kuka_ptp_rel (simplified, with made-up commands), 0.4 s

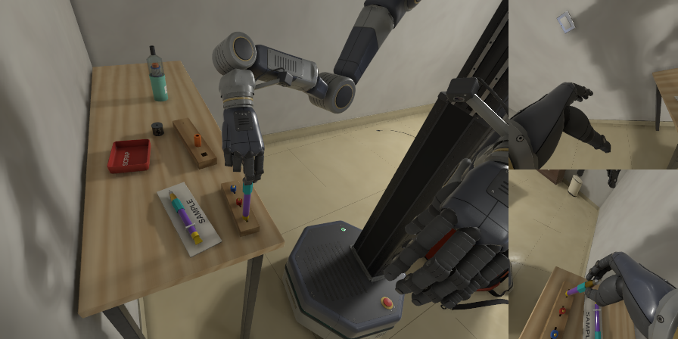R joints -27 44 15 66 27 -96 -68, 513 60 948, 0 3 -100, 2 100 3, 12, tips 14 33 124, 24 59 125, 6 59 125, -9 41 57, -22 41 52. L joints 33 -2 -1 141 9 -87 11, 377 331 1043, 34 -7 -94, -78 -58 -24, 96, tips 15 12 123, 21 -106 124, 4 -106 125, -13 -107 122, -28 -104 102. Torso joints 644. Base. Camera 629 454 1323, -23 -71 -66, -97 25 7

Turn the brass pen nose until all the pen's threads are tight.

R: PTP_REL {A1 2.86, A2 5.87, A3 -2.75, A4 -10.15, A5 3.24, A6 -5.30, A7 -12.44}
R: GRIP(23.8)
R: SET_thumb({thumb_x 0.8, thumb_y -4.3, thumb_z 0.1})
R: SET_index({index_x -0.1, index_y 6.3, index_z 0.1})
R: SET_middle({middle_x 0.0, middle_y 6.1, middle_z 0.1})
R: SET_ring({ring_x -1.4, ring_y 0.3, ring_z 4.7})
R: SET_little({little_x -0.2, little_y 0.1, little_z 1.9})
